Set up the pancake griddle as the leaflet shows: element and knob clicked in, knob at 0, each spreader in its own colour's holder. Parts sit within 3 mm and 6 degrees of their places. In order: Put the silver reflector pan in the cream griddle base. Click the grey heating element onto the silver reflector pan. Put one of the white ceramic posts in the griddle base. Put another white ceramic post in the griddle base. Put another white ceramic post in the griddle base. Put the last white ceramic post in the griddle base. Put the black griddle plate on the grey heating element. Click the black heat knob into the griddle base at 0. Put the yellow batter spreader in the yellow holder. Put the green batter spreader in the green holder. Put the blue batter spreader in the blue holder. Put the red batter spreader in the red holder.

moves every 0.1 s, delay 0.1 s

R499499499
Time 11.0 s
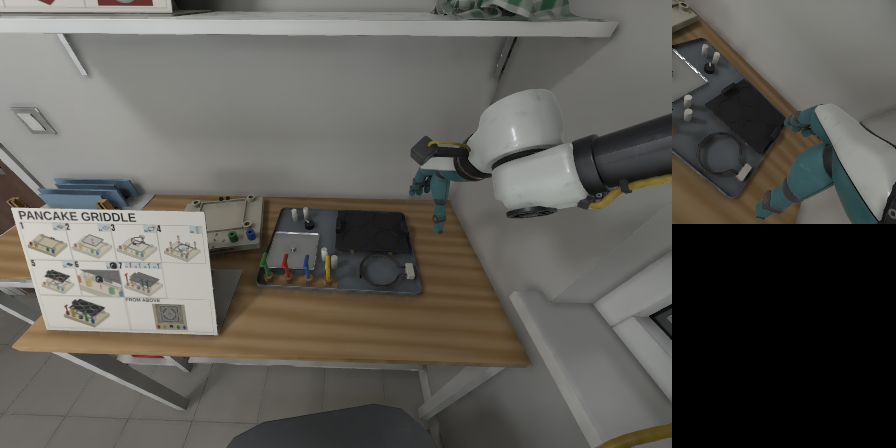C543 R545577345500600500486500599096t515488623i521606624m504606625r487607622l472604602e586487262 E492541

R499496499
R499490499e502493499
R498481499e502484499
R498473499e501477499
R498470499e498473497
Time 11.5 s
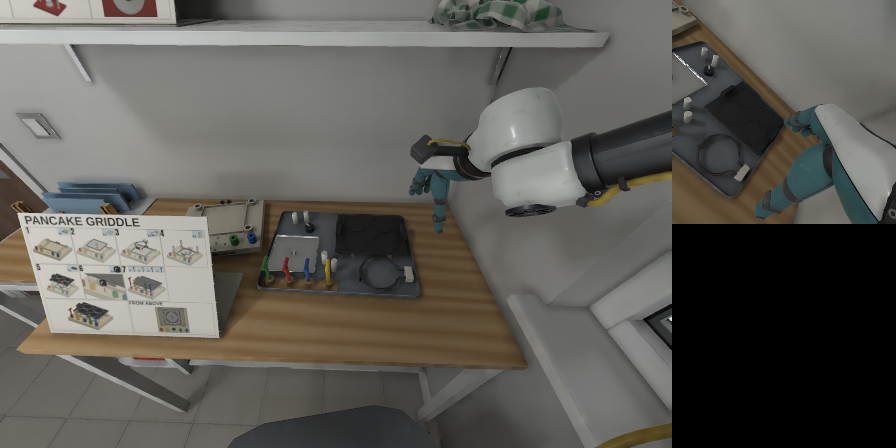C542 R544576346500600500486500599096t515488623i521606624m504606625r487607622l472604602e585488262 E492541

R499472499e499475498
R499475500e501477499
R499477500e504480501
R499476500e504479501
R499476500e504479501
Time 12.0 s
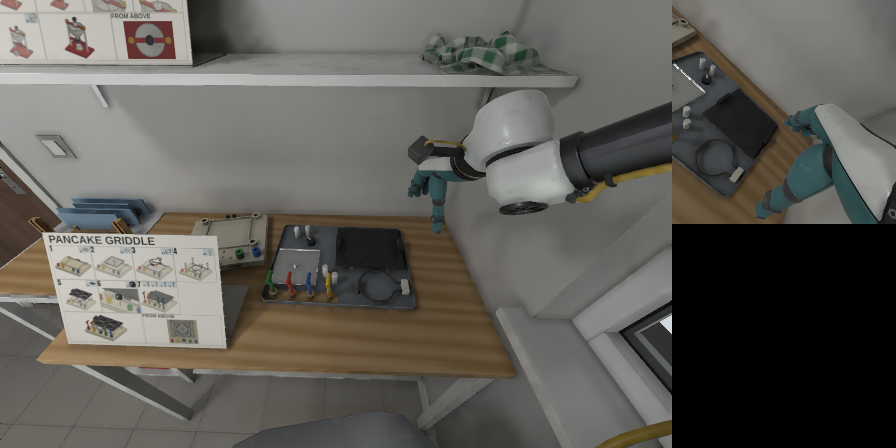C541 R544576349500600500486500599096t515488623i521606624m504606625r487607622l472604602e583487264 E492541

R498477500e504480502
R498480500e506482503
R498485500e510487505
R499492500
hold
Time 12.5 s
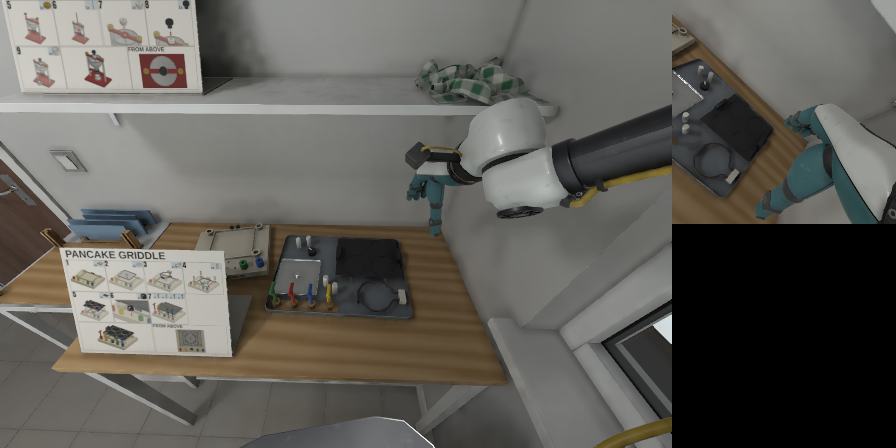C540 R544578350500600500486500599096t515488623i521606624m504606625r487607622l472604602e583487266 E492541

hold
hold
hold
R498497499
E506502
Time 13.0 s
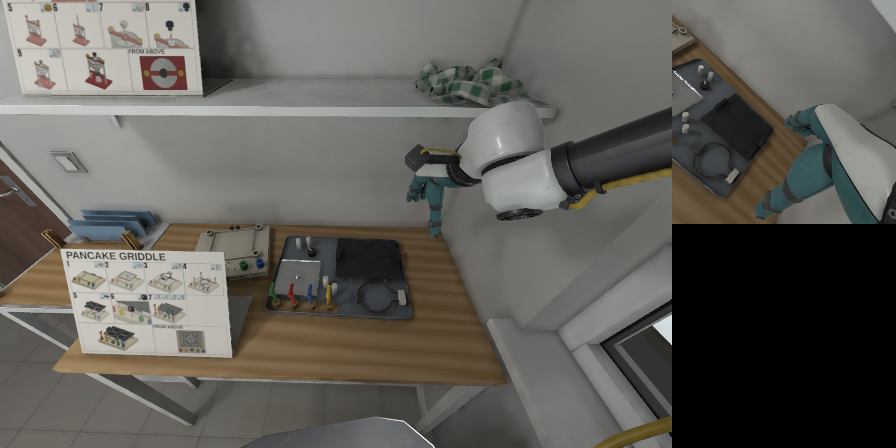C541 R544578350500600500486500599096t515488623i521606624m504606625r487607622l472604602e584487266 E492541

E526508
E549516
E561520
E551517
hold
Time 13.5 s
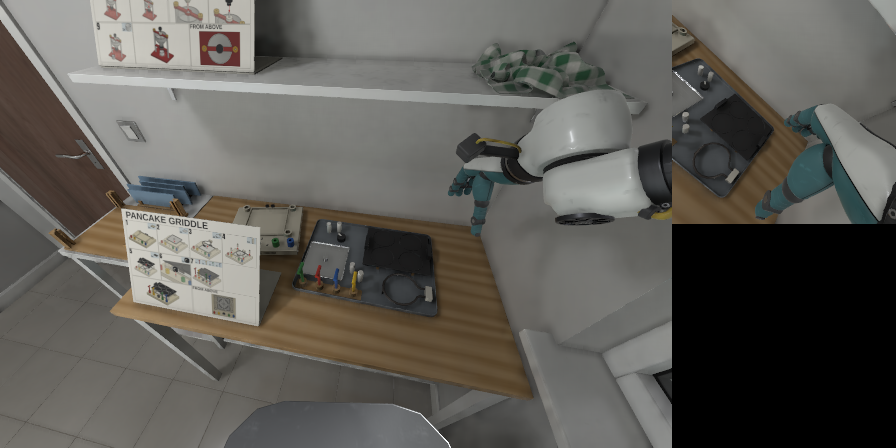C544 R566577340500600500505500600096t515488623i521606624m504606625r487607622l472604602e589486250 E503544

hold
hold
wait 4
Rm500498500
Ri498500500m500481499r500489501l500498501
Ri496500500m500456485r500458494l502476507
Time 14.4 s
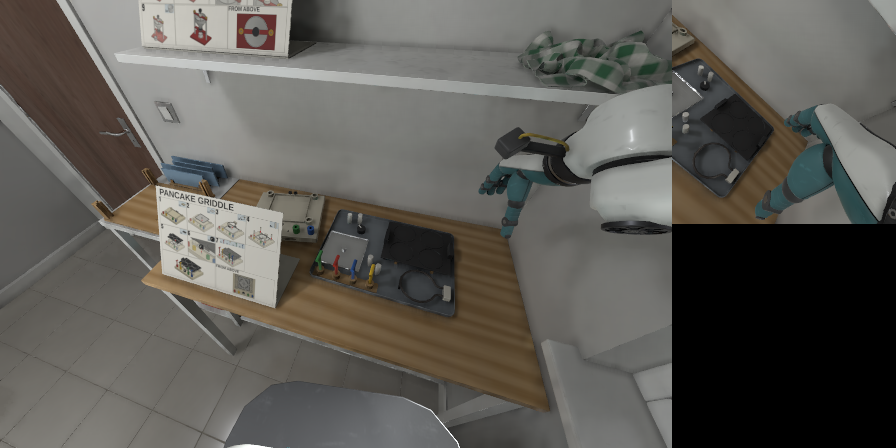C545 R574576335500600500512500599096t515488623i521606624m504606625r487607622l472604602e590485244 E507546

Ri495500500m502445462r502437467l506446496
Rm502460457r503450448l507440468
Ri498500500m502484470l505463455
Rm501496488l501490465
Rm500499494l500500486
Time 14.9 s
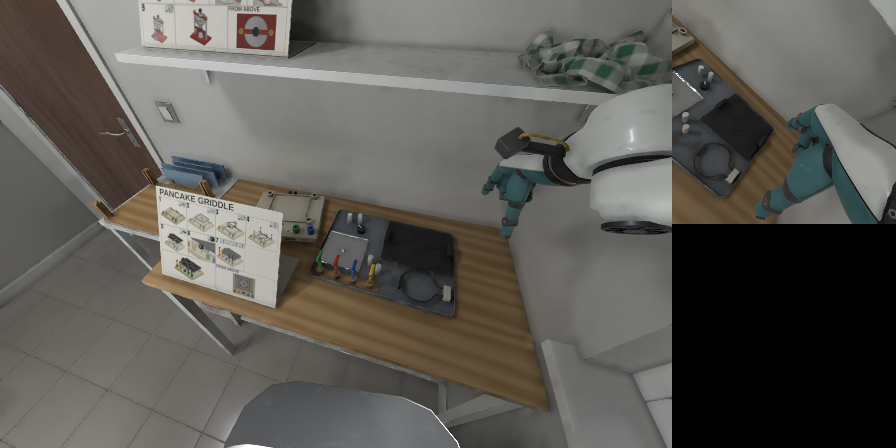C545 R574576335500600500512500599071t515488623i516604624m506544581r490539574l479538576e590485244 E507546

Rm500500495r500501495l500501494
B500502504
Rr500500498 B501508516
Rr500500499 B502516532
B502524546
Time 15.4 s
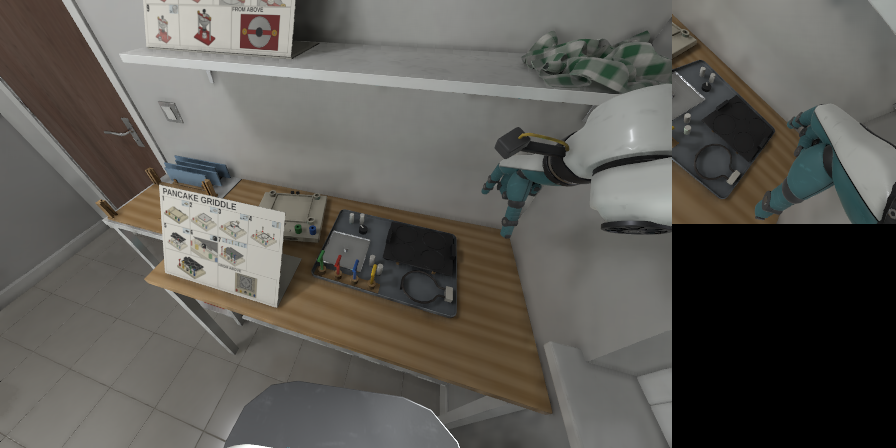C545 R574576335500600500512500599072t515488623i515606624m506544574r490540567l479539560e589485245 E507546

B502530558
B502533566
B502536571
B502536571
B502534566
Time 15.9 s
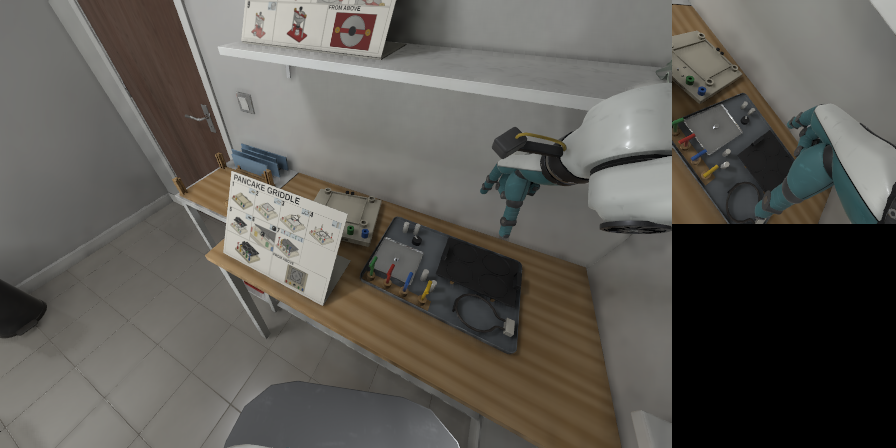C546 R573576335500600500512500599072t515488623i515606624m506544574r490540566l479539560e589485244 E507546

B502530560
B502525549
B501517535
B501510520
hold
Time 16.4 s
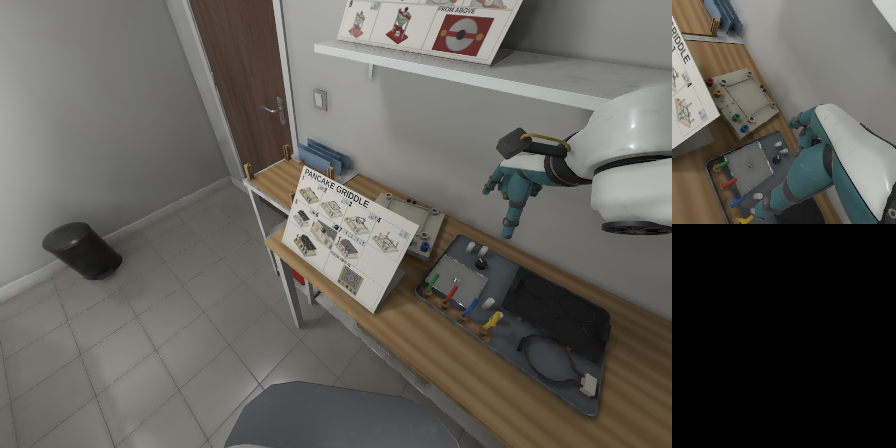C546 R575576335500600500513500599072t515488623i515606624m506544574r490540566l479539560e593486243 E507546

hold
hold
hold
hold
hold
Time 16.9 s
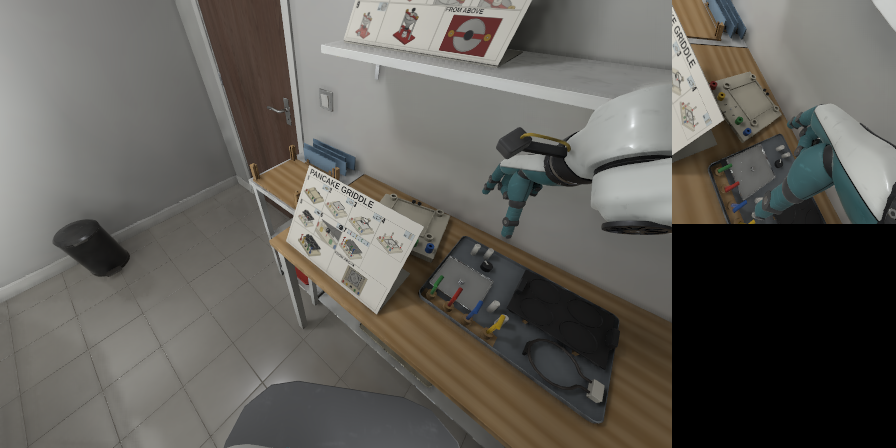C545 R574576335500600500512500599072t515488623i515606624m506544574r490540566l479539560e590485244 E507546

hold
hold
hold
hold
hold
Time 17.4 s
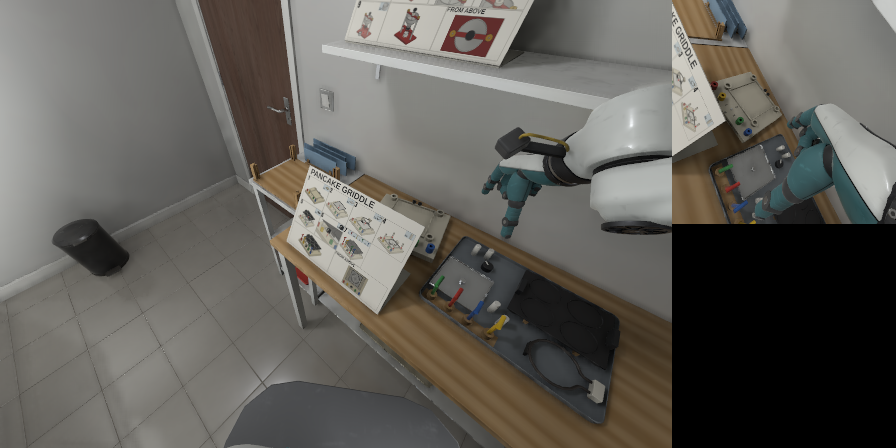C545 R574576335500600500512500599072t515488623i515606624m506544574r490540566l479539560e591485244 E507546

R499499501
R501499502501500501500
R505499502501500503500
R508500503501500504500
R510501504502500504500
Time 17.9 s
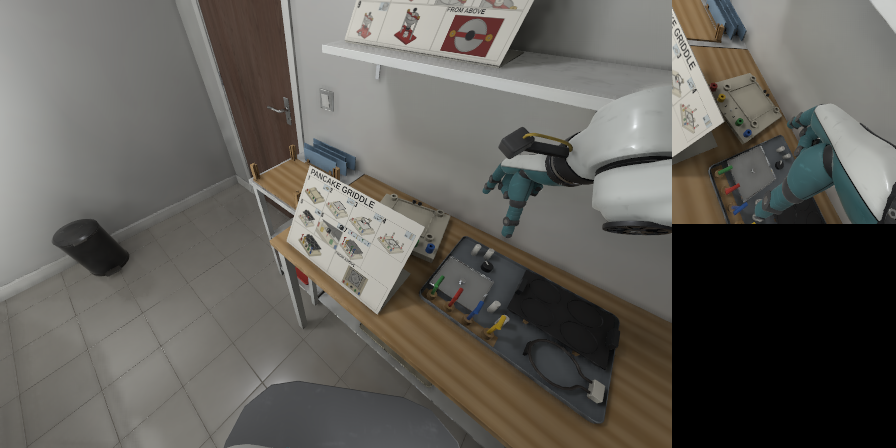C545 R575577336498600501512500599072t515488623i515606624m506544574r490540566l479539560e594487243 E507546

R511502504502501505500
R513503504502501506500
R515504504502501506500
R517507504502501507500
R518510503502501507500
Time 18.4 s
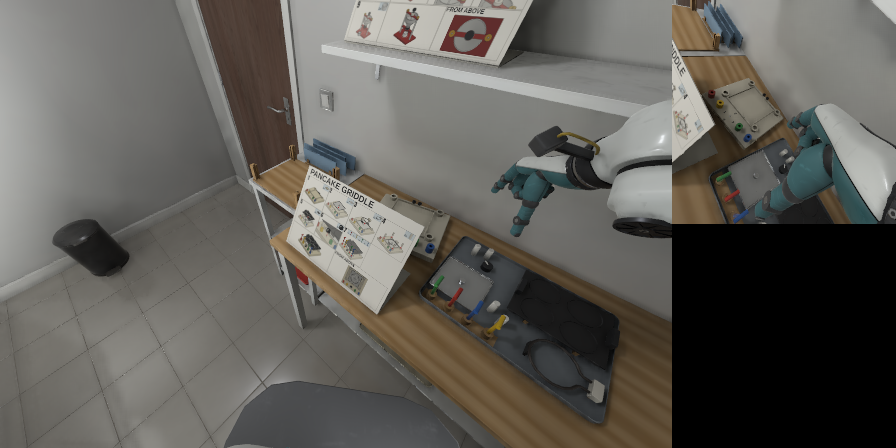C545 R582578338488599504514498599072t515488623i515606624m506544574r490540566l479539560e605497240 E507546

R520512503503501508500
R520515502503502508500
R520518501502502509500
R519522499502502509500
R518525498502502509500
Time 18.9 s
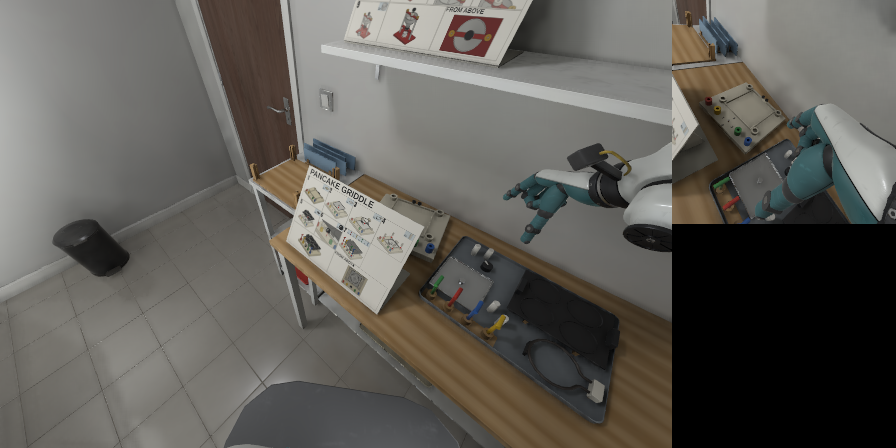C545 R592586339474596508517496599072t515488623i515606624m506544574r490540566l479539560e618516235 E507546

R517528497502502509500
R514530497501502510500
R511532496501502510500
R509533495501501509500
R506534494501501509500
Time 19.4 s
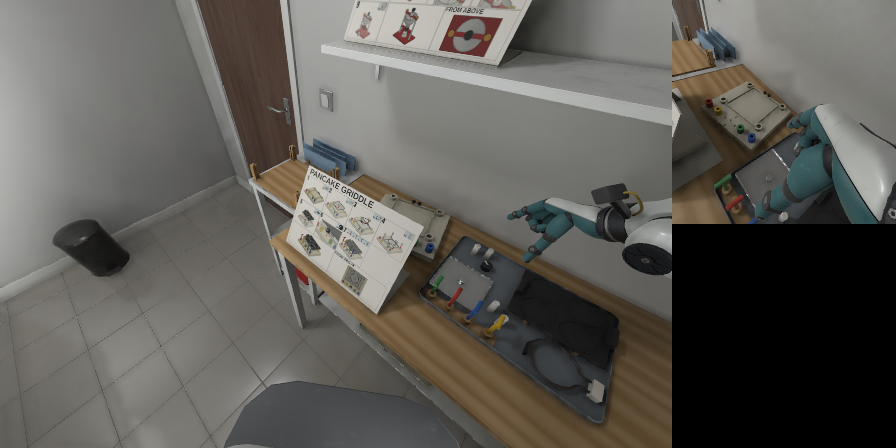C545 R600601338458590512521497598072t515488623i515606624m506544574r490540566l479539560e626541229 E507546

R504534494501501509500e499549489
R501534494501502508500e497550489
R498532494501501508500
R496529494500501507500
R494526494500501507500
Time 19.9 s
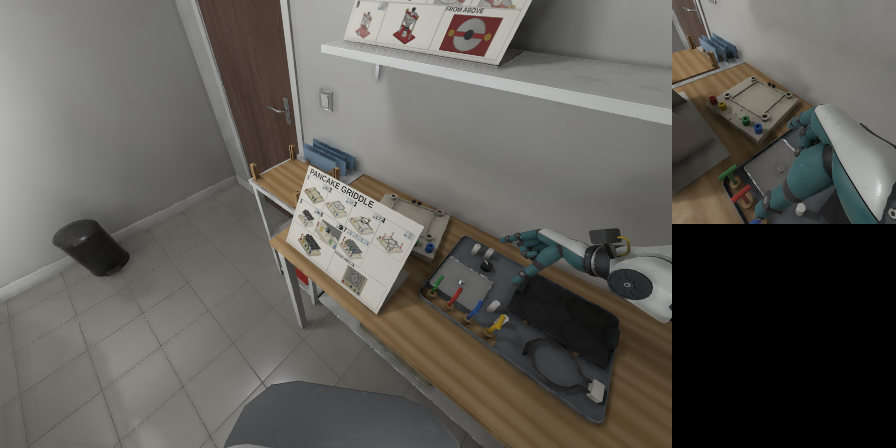C545 R601618335445582515523498597072t515488623i515606624m506544574r490540566l479539560e625566224 E507546

R494523495501501506500
R494520496501501505500
R494516497500500504500
R495511497500500503500
R496507498
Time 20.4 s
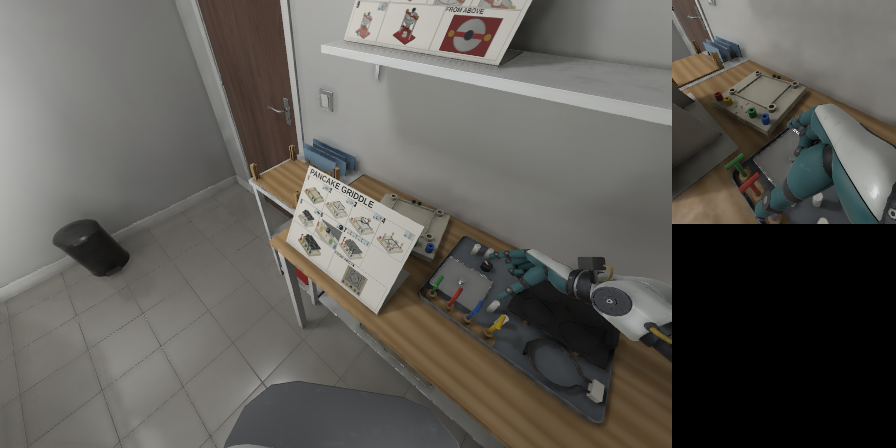C545 R599630332436575516524500597072t515488623i515606624m506544574r490540566l479539560e621580221 E507546

hold
hold
R499499501500500500500
hold
R498499500
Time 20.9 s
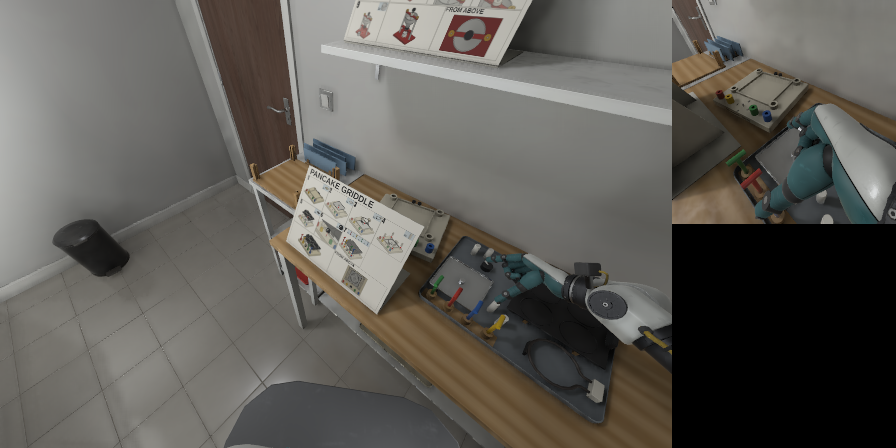C545 R598632332435574516524500597072t515488623i515606624m506544574r490540566l479539560e621582221 E507546

R499499500t500503501i500497501
R504503504t500512501i500489501
R511510510501501500500i500489501
R518518517t500512500i500487500
R522523521501501500500t500511500i500487500
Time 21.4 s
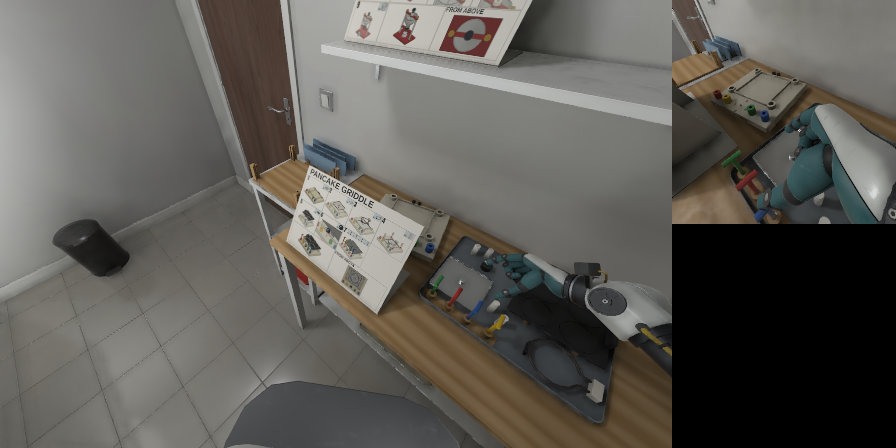C545 R601634334435574517525500597056t515498625i515595625m506544574r490540566l479539560e618588222 E507546

R524529525t500513500i500487500
R525533528500500499500t500513500i500487500
R520535527499499499500t500511500i500488500
R512534524t500510500i500495500
R499531517499500499500t500498500
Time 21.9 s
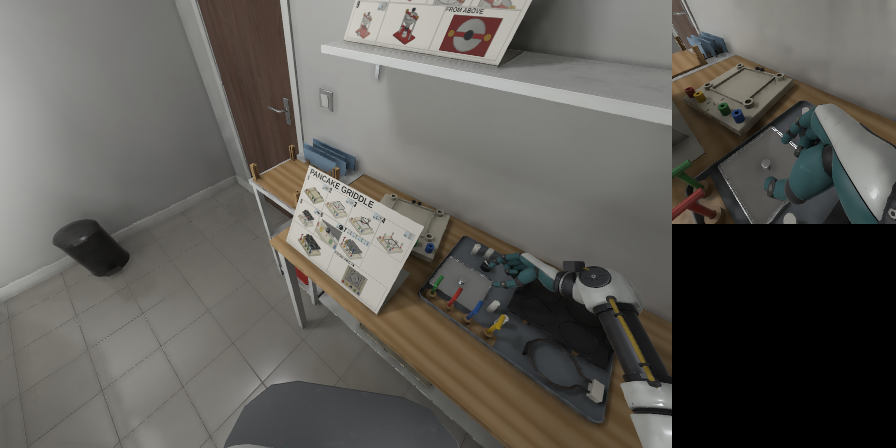C545 R612650346435574517524499597029t515516624i515575625m506544574r490540566l479539560e605608241 E507546

R488526511t500506499i500491499m500500499r500501499l500500499
R487516504t500501500i500498500m500500501r500501500l501500500
Rt501511498i501491498m500500499r500500499l500500499
Rt500501500i500503500m500500501r500500501l500500501
R499498499i499503501
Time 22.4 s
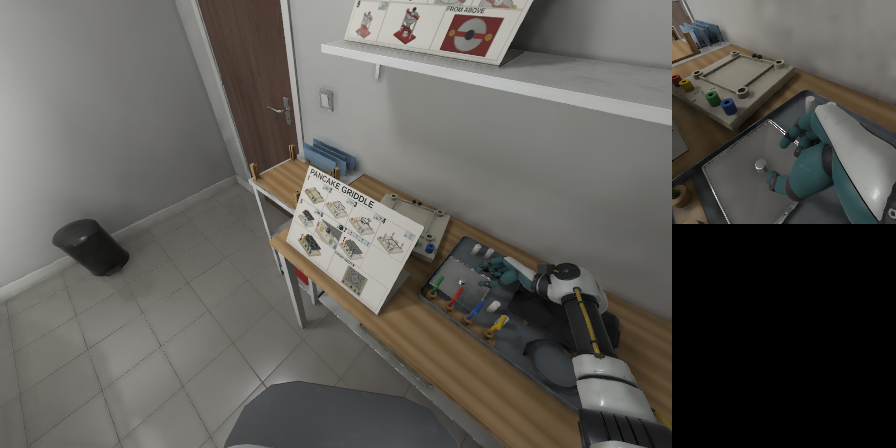C545 R610661351435574516524500597018t515523624i516569625m506544574r490540566l479539559e597612250 E507546

hold
hold
hold
R498497500
R497496499
hold
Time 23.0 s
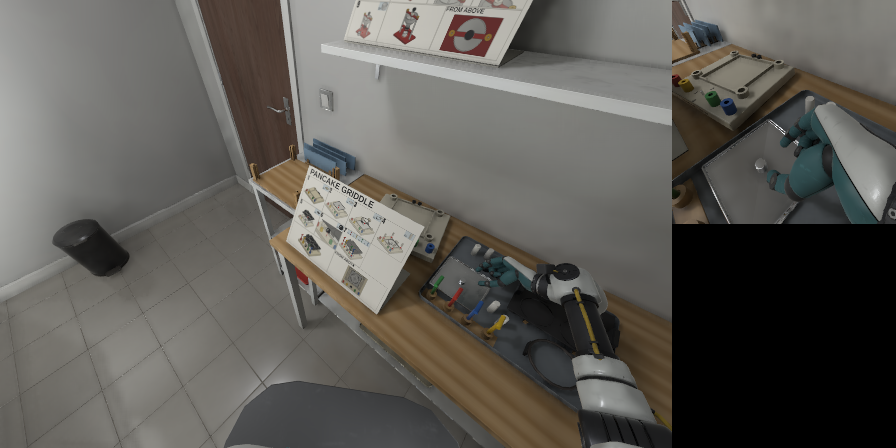C545 R610661351435575516524500597020t515522624i515572626m506544574r490540567l479539560e597612250 E507546

hold
hold
R492505501
R484512503
R480517504
R482516504
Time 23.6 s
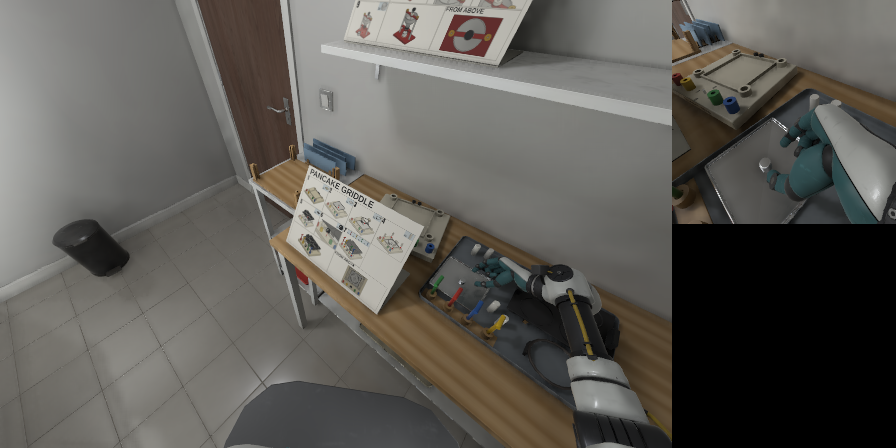C545 R607663351435574516524500597020t515522624i515572626m506544574r490540567l479539560e595614250 E507546

R486512502500500500500
R490508501
R495503500
R497500500
hold
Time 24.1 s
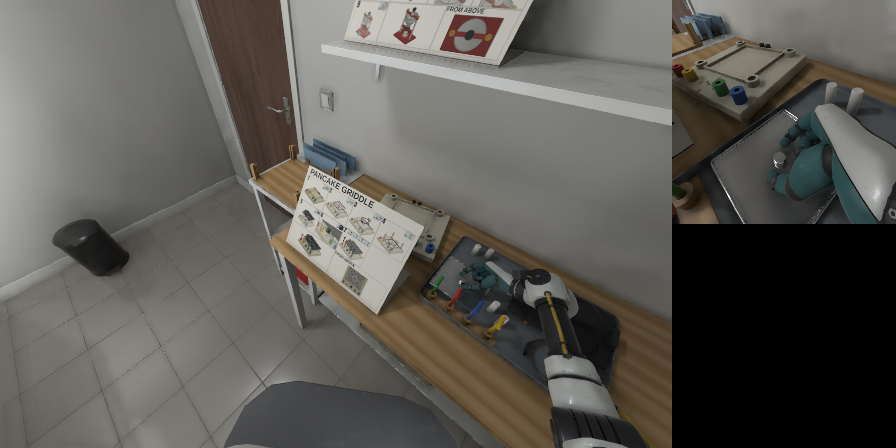C545 R601670353435574516524500597020t515522624i515572626m506544574r490540567l479539560e591617252 E507546

hold
R499499499
R499501499
R499503500
R498503500
R498503499
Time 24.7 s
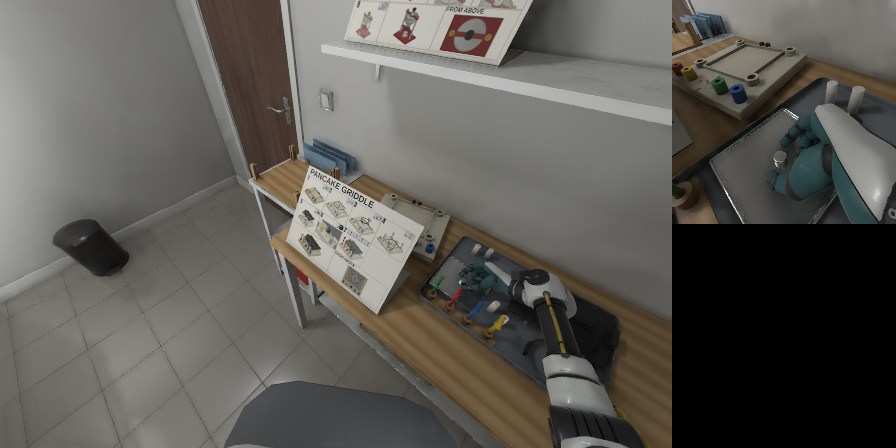C545 R601671353435574516524500597020t515522624i515572626m506544574r490540567l479539560e590617252 E507546

R499498499
hold
hold
hold
hold
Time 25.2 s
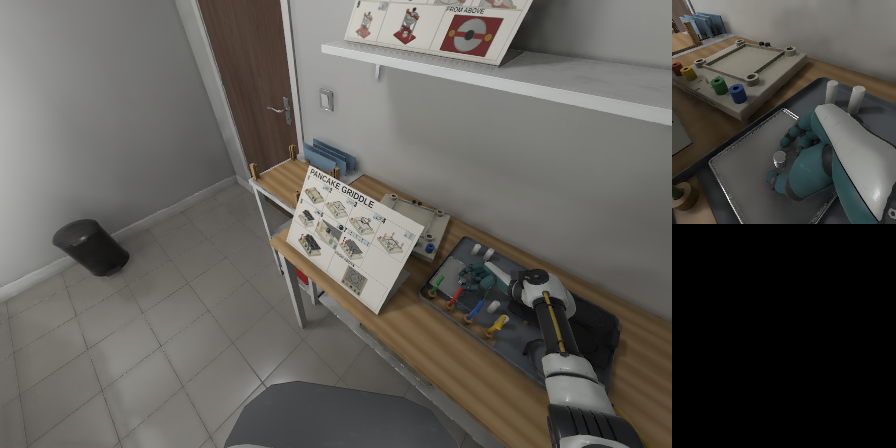C545 R601671353435574516524500597020t515522624i515572626m506544574r490540567l479539560e590617253 E507546

hold
Rt500502500i500496499
Rt500504501i500494500
Rt500504500
R498498499t499504500i500495500
Rt499505500i500494500
Ri500494500
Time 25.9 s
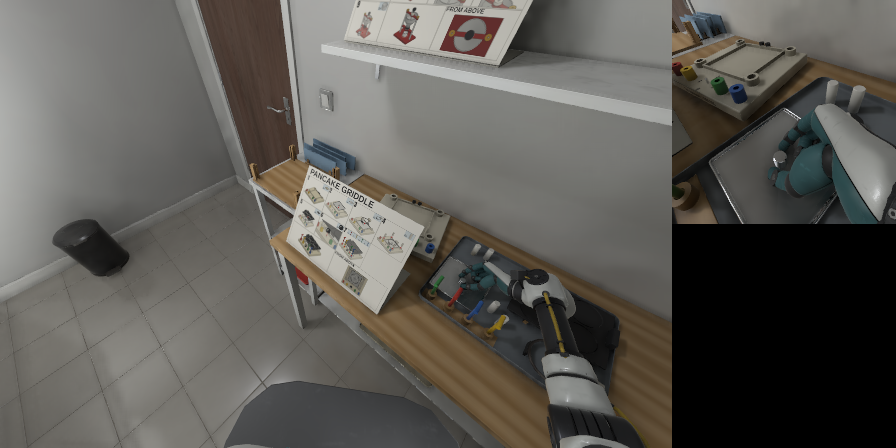C545 R601671353435574516524500597012t515527624i515565626m506544574r490540567l479539560e590617252 E507546

Rt500505500i501494500
Rt499505500i500499500
Rt499505500
Rt500504498i501493498m500500499r500500499l500500499
Rt500510497i502486496m500500497r500500497l500500497
Rt501514495i503482494l501500497
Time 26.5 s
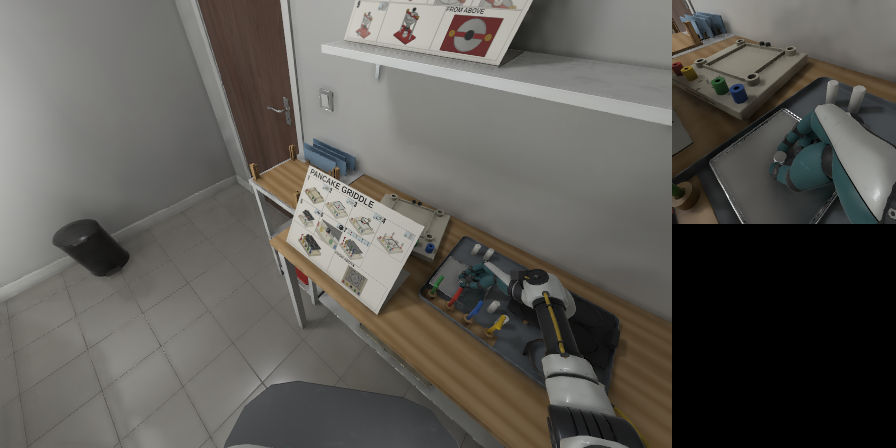C545 R601671353435574516524500597005t515532625i515561626m506544574r490540566l479539560e590617252 E507546

Rt501511497i502488496m500500497r500500497
Rt500507498i501492498m500500497r500500497l501501497
Rm500500497r500500497
R499495499m500500497r500500497l500500498
R499489499m500500497r500500497l500500498
R499482500
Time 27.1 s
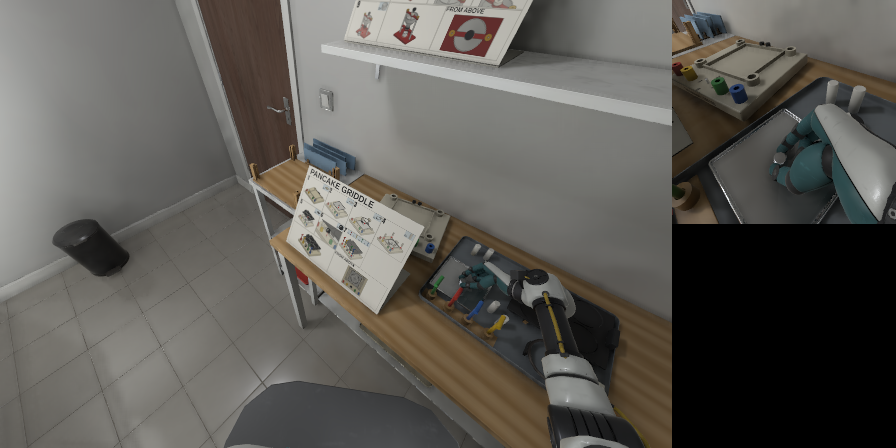C545 R601671353435574516524500597005t515531624i516559626m506544569r490540561l479540555e590617252 E507546

R499476500t501508498m500500497r500501498l500501498
R503470502t501509498i501492497m500500497
R509466505499501501500t502510497i502490496r499501498
R521464504t502512497i502489496m500501498l500501499
R533467499500501500500t502514496i502487496r499501499
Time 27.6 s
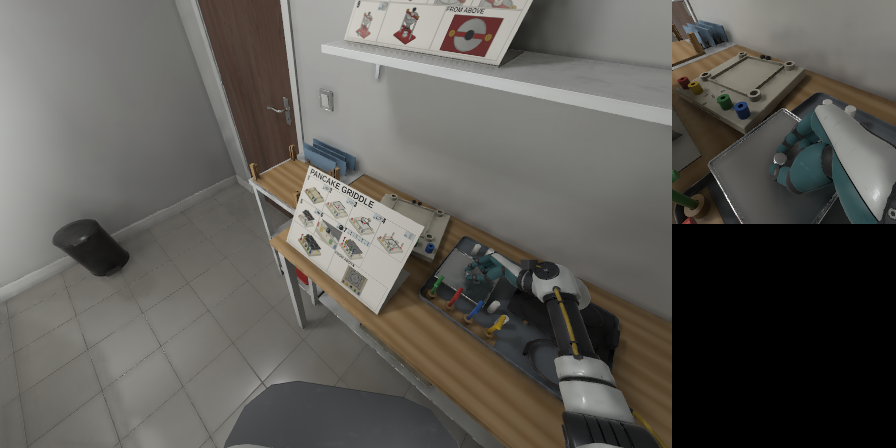C545 R603659354435574516525501597005t515531624i516558626m506544564r490541558l479541552e594615250 E507546

R541473492t501516495i502486495r500501499
R544480488t502517494i503483493m500500499r500501499
R541486486500501500500r500501499
R536489487501502500500
R527493488
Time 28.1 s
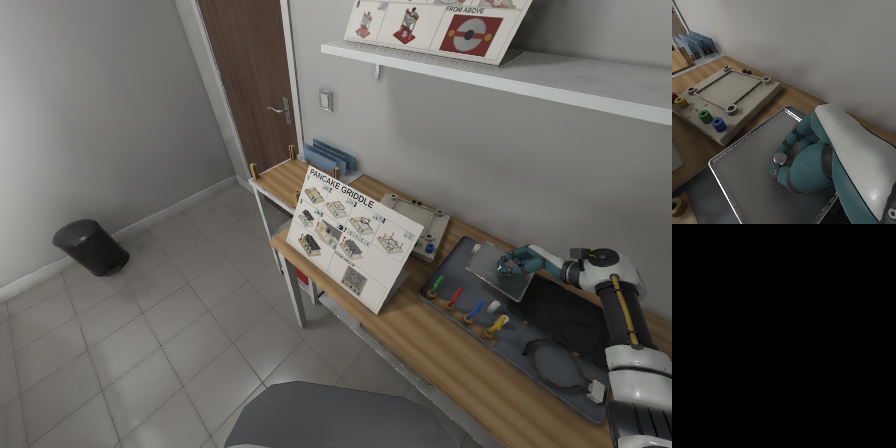C545 R623647351435574517526501597004t515532624i516558625m507545563r490542556l478542551e604604252 E507546

R522494489500501500500
R514495493
hold
hold
R498498499
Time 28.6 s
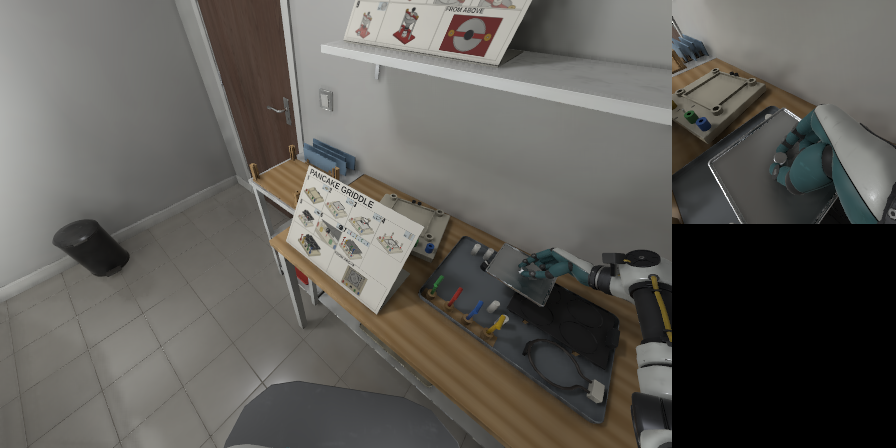C545 R633646347435574518528501596004t515532624i516558625m507545563r490543556l478542551e608600253 E507546

hold
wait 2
B503501505
B510502518
B519504534
B526507548
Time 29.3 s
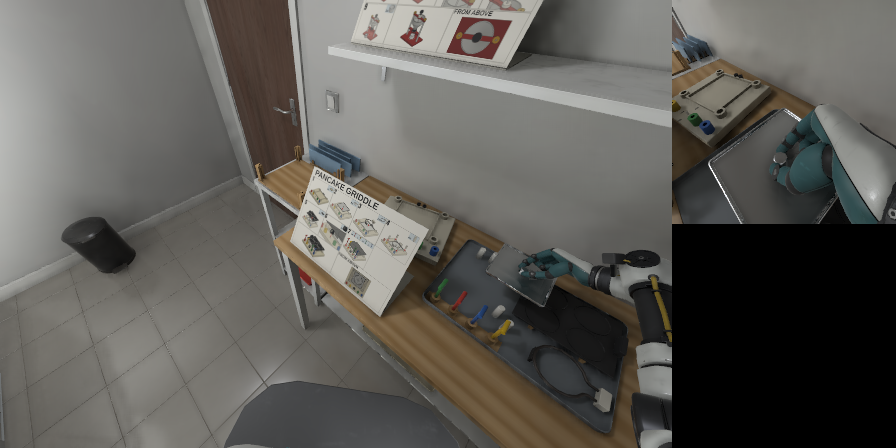C545 R633645348435574519528500596004t515532624i516558625m507545563r490543556l478542551e608600253 E507546

B532509559
B537510567
B539511571
B538511570
B536510567
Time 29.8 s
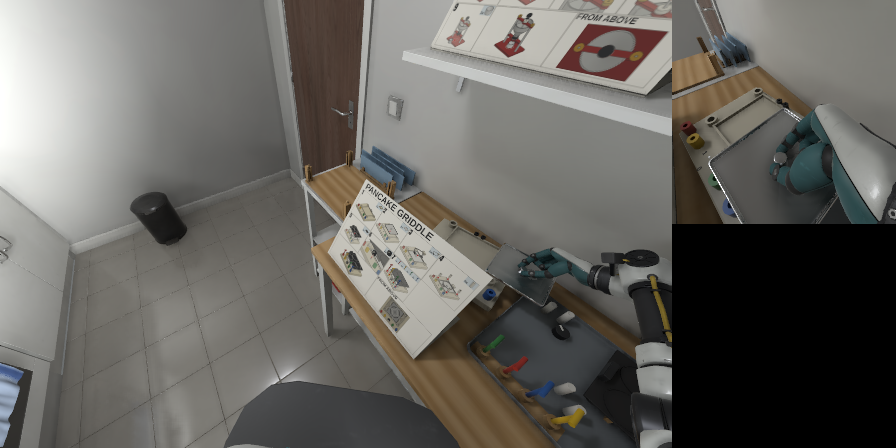C546 R632646347435574518528501596004t515532624i516558625m507545563r490543556l478542551e608600247 E507546

B532508559
B525506546
Rt503517494i502484494 B517504531
B508502515
hold
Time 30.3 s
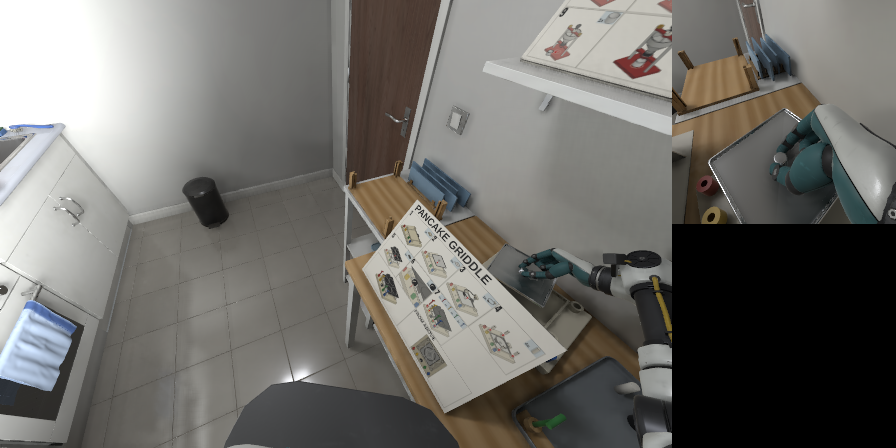C546 R633646346435574518527501596004t516532624i516558625m507545563r490543556l478542551e608600249 E507546

R499496495501501500500
hold
hold
hold
hold
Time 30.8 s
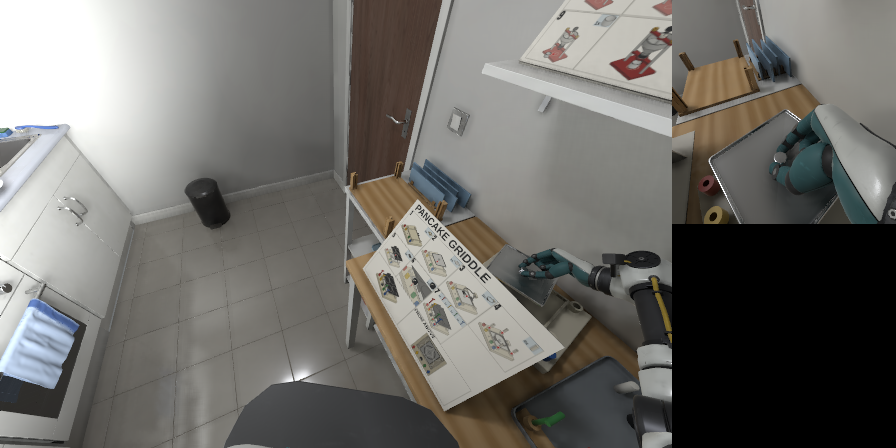C545 R633646347435574519528500596004t516532624i516558625m507545563r490543556l478542551e608600253 E507546

hold
hold
E499500
E487500
E461500
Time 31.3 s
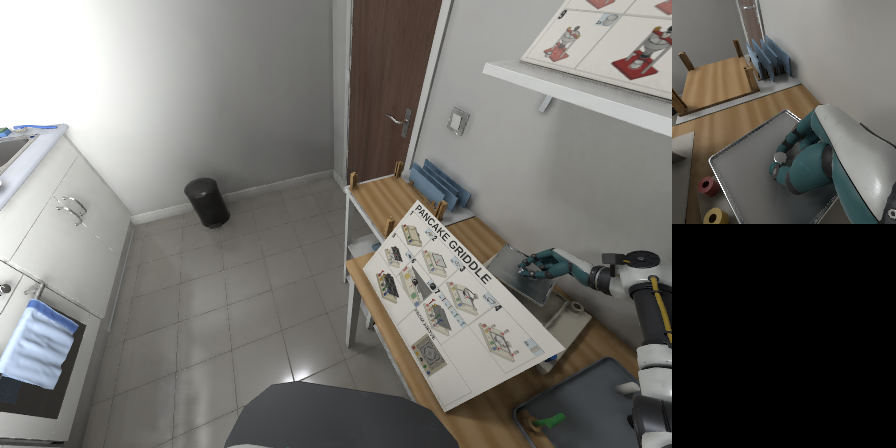C545 R632646347435574519528500596004t516532624i516558625m507545563r490543556l478542551e608600253 E507546

E428500
E395500
E372500
E361500
E366500
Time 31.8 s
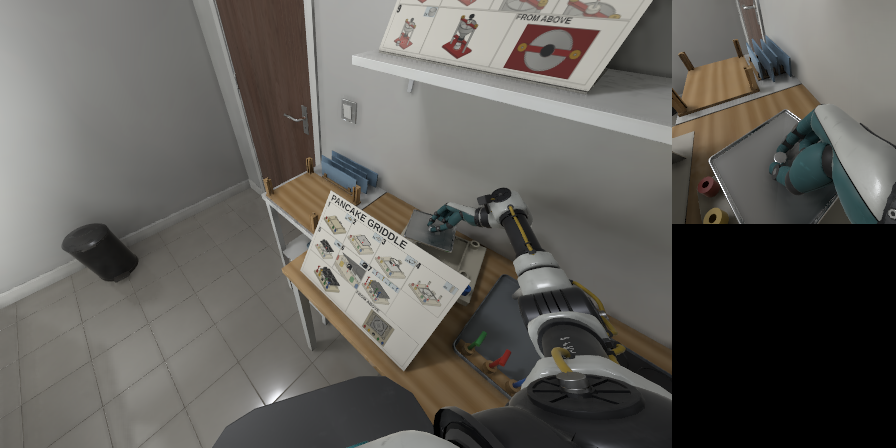C546 R567646394434574488482500598004t516532624i516558625m507545563r490543556l478542551e587600298 E481546

E385500
E417500
hold
hold
hold
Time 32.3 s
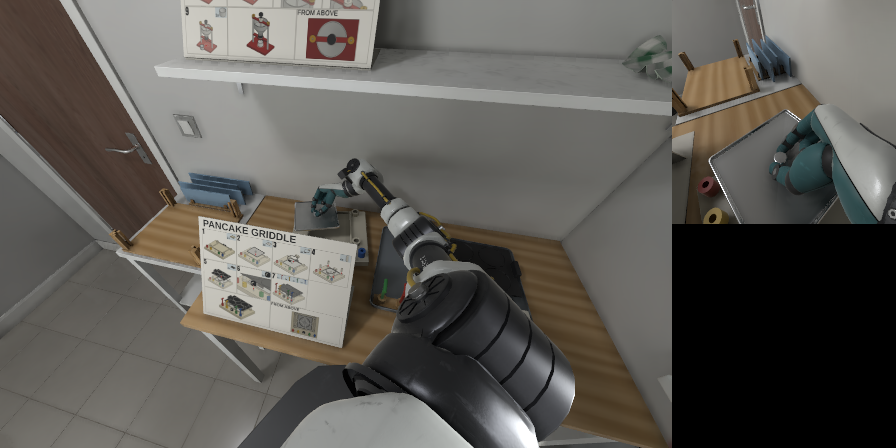C546 R479646406448574458437500578004t516532624i516558625m507545563r490543556l478542551e543600332 E452546

hold
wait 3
R507501500500503500500
R516506501500506500500
R524511502500509500500
R527514503500510500500t501516495
